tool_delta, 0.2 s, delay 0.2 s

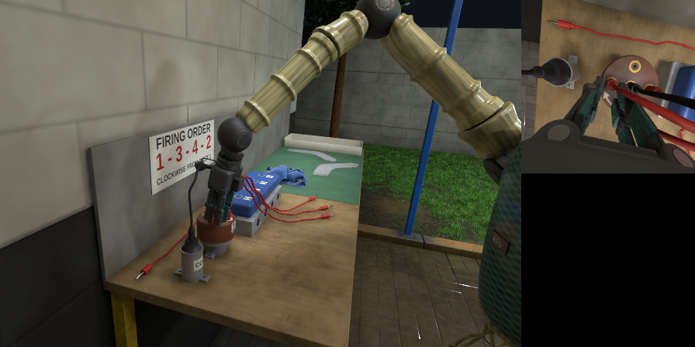R -99 379 800, -19 98 9, 41 -1 91, 23. Camera 520, 2 31 95, 100 -5 0

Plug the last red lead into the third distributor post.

R489501473500500500500
